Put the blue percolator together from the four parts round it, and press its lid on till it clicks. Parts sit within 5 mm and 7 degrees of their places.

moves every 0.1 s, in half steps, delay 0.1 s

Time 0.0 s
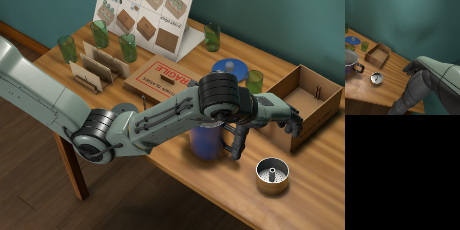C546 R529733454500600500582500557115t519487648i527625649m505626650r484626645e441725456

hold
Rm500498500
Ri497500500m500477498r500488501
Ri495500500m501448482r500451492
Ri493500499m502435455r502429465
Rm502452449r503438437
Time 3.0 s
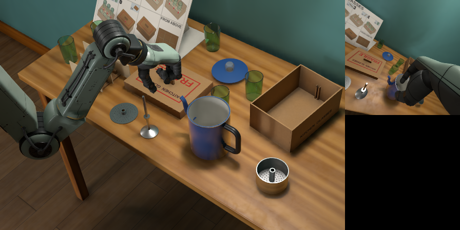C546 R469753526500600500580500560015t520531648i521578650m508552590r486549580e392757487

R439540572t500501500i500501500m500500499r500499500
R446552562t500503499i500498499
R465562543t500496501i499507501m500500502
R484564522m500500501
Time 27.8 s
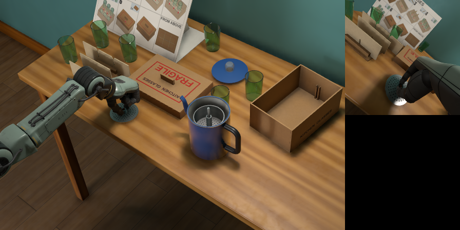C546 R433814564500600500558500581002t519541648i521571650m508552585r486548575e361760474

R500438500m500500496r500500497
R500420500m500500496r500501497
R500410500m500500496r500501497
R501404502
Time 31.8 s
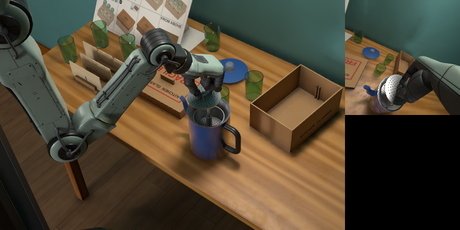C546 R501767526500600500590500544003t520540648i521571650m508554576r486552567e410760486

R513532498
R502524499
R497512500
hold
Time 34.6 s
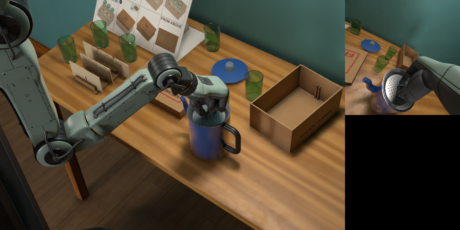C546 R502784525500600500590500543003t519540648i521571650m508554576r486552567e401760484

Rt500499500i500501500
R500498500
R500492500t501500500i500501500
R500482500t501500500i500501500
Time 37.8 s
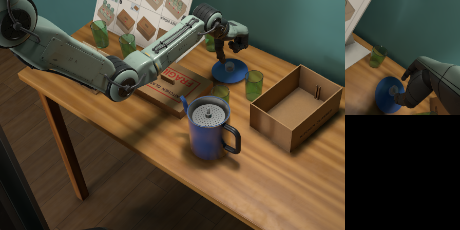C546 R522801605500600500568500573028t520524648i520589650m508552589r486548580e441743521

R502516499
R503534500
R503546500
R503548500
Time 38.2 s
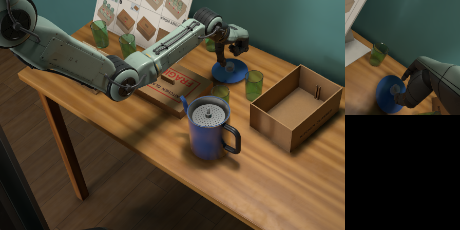C546 R522806605500600500568500573028t520524648i520589650m508552589r486548580e442743521

R502542499
R500528500
R499512498
hold
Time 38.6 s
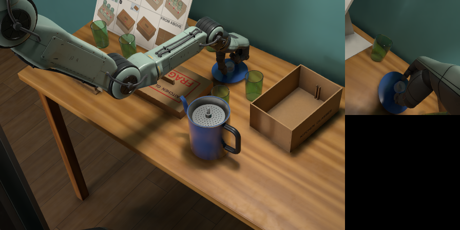C546 R523814605500600500568500573028t520524648i520589650m508552589r486548580e443742522

hold
R500500500
Ri500498500
Rt500504500i500495500
R498500501
Ri500495500
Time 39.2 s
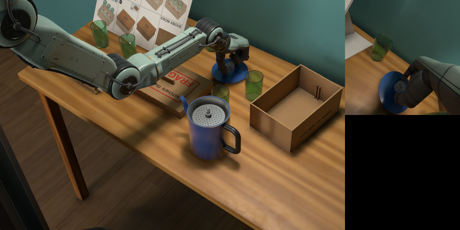C546 R522814605500600500569500573023t520527648i520585650m508552589r486548580e443742522

Rt500503500i501495500
Ri501495500
Rt500503500i501495500
Rt499503500i500495500
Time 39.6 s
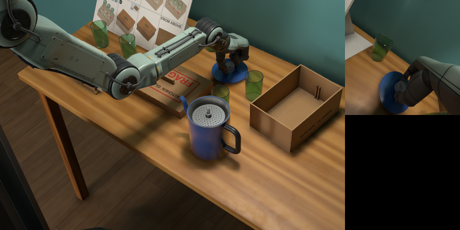C546 R522814605500600500569500573018t520529648i521580650m508552589r486548580e443742522

Rt499503500i500495500
Rt500502500i500496499
Rt501510498i502489497m500500497r500500497
R500500500t502518495i503482494m500499496r500500496
R500496500t502521494i503480493
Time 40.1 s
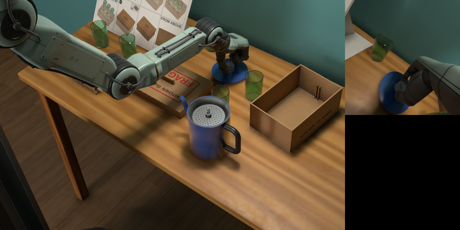C546 R522814605500600500569500573015t520531648i521577650m508553588r486548578e443742522

R502484499t502522494i503479493m500500496r500500496
R502468499m500500496
R500442500m500500496r500500497
R500420500m500500496r500501497
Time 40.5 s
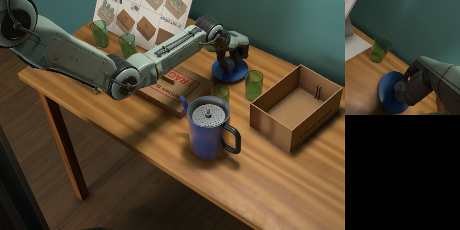C546 R522809605500600500569500573014t520532648i521576650m508552583r486548574e442743522

R500404500500502500500
R500394500500506500500m500500496r500501497
R500390500498510501500
R499390496498512501500m500501497r500501497
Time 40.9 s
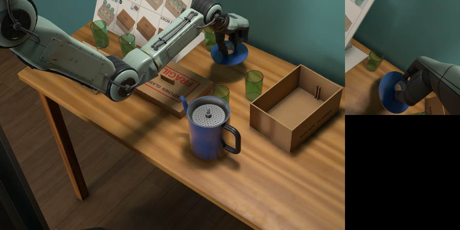C546 R522788605501600500571499571014t520532648i521576650m509552579r486550570e442743522

R496396481500512500500
R490404460501512502500
R483426433500512503500m500501499r500502499
R478450412498512501500
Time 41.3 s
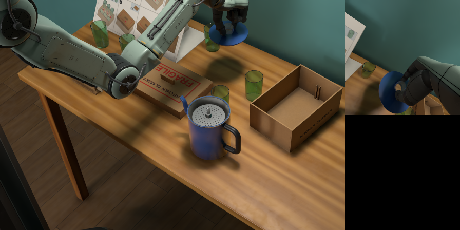C546 R521766599501600501577499564014t520532648i521576650m509553576r486550568e441744521

R477474401498514501500
R474490397498514501500
R473498396498512501500
R473500393497512502500
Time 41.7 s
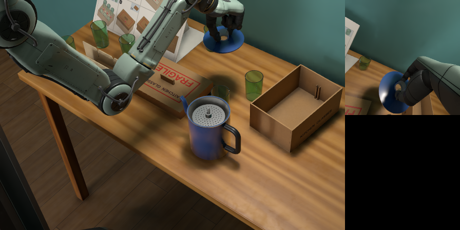C546 R515761577501600501583499556014t520532648i521576650m509554576r486552567e434751509

R473502393497514502500
R473502393498514501500
R473502393498512501500
R473500396498512501500
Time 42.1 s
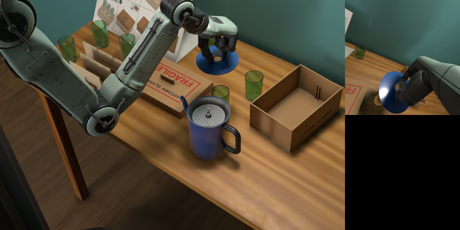C546 R509761554501600501588499547014t520532648i521576650m509554576r486552567e425756498

R474502397498508501500
R475508402498504501500
R480516418
R484522437
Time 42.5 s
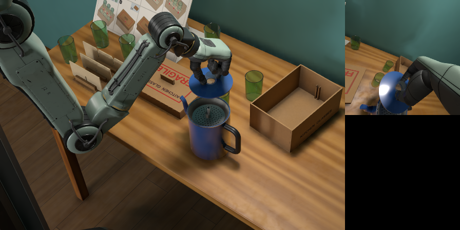C546 R504762532501600501590499543014t520532648i521576650m509554576r486552567e415759489

R491526464
R499524488
R500516500
hold
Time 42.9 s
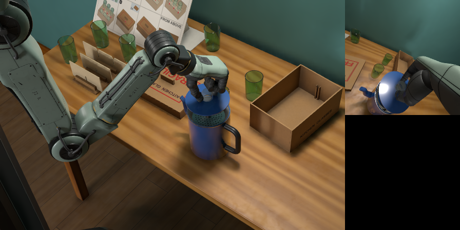C546 R502767526500600501590500543014t520532648i521576650m509554576r486552567e410760486

hold
hold
R500510497498502504500
R500522497496500508500
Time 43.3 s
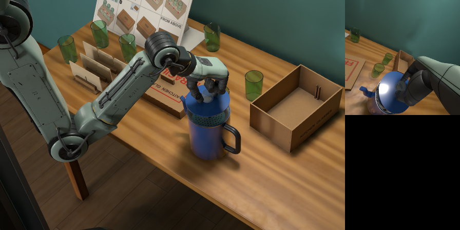C546 R502768526500600500590500543014t520532648i521576650m509554576r486552567e410760486

R502528499495500511500
R503528498495500511500
R502524499
R500518500
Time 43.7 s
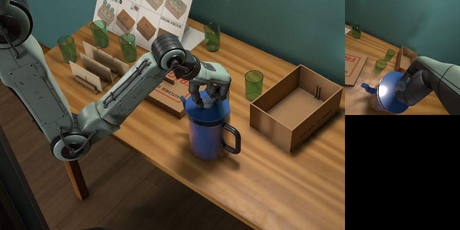C546 R502774525493600497590508542014t520532648i521576650m509554576r486552567e412760487

R504510502
R508504504502500499500
R504508502505500494500
R496514498506500488500
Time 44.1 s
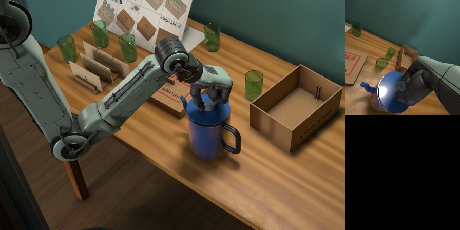C546 R503776526493600498590507543014t520532648i521576650m509554576r486552567e410760486

R493516498503500490500
R496518498
R500524500500500500500
R500528500
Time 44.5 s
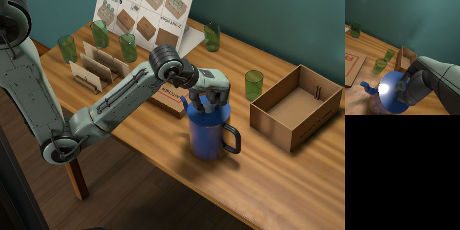C546 R503778525499600500590501543014t520531648i521576650m509554576r486552567e405760485

R499528498
hold
hold
R500524500t501511498i502490498
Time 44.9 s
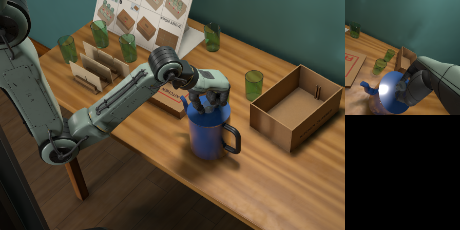C546 R503779525500600501590500543015t520531648i521575649m509554576r486552567e405760485

R500518500t500501500i500500501
R499514498t500499500i500501500
R499508498
R497504500t500500499i499502500
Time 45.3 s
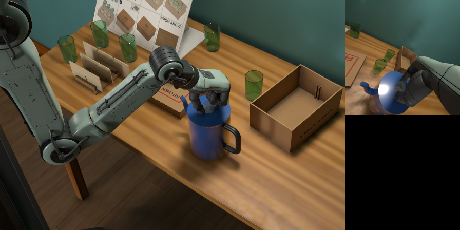C546 R503779525499600501590501543017t519529648i521576649m509554576r486552567e405760485

R497498500t500499500i499502500
R499490498t500496500i499506500m500500501r500500501
R500480500t500494500i499511500m500499506r500498505
R500470500t500496500m500498509r500499506
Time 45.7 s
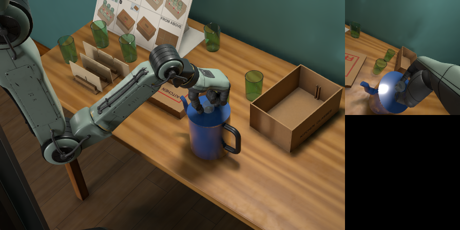C546 R503776525499600500590501543023t519525648i520582649m509554577r486552569e406760485

R498460501t500499500i499506500m500498509r500499506
R497446500i500501500m499500507r500499506
R492438496m499501505r500498505
R477434489m500500503r500498505
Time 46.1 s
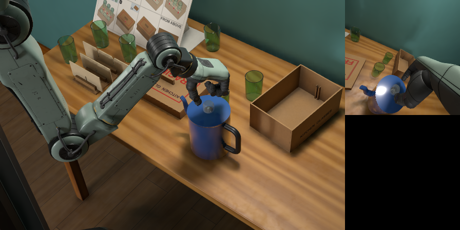C546 R502765525499600500590501543027t519524648i520588649m508552587r486550577e412760487

R465436486m500500502
R461448484
R464462484
R472474489
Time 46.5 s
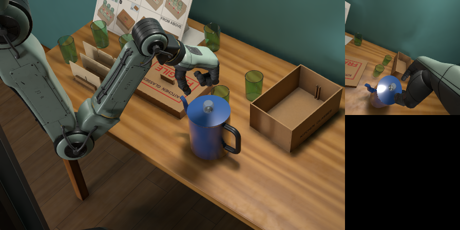C546 R494753522499600500590501543027t519524648i520588649m508552589r486548580e414759487

R480484493
hold
R499498498
R500500500
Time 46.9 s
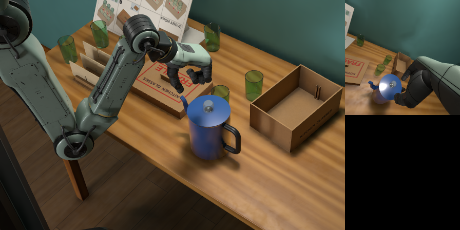C546 R491751521499600500590501543027t519524648i520588649m508552589r486548580e414759487

hold
hold
hold
hold
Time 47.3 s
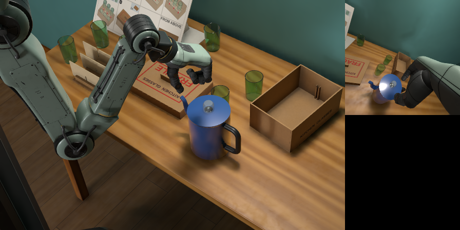C546 R491751521498600500590501543027t519524648i520588649m508552589r486548580e414759487

hold
hold
hold
hold
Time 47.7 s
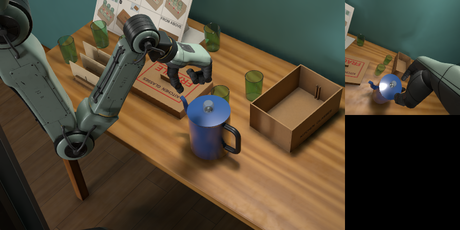C546 R491751521498600500590501543027t519524648i520588649m508552589r486548580e414759487

done
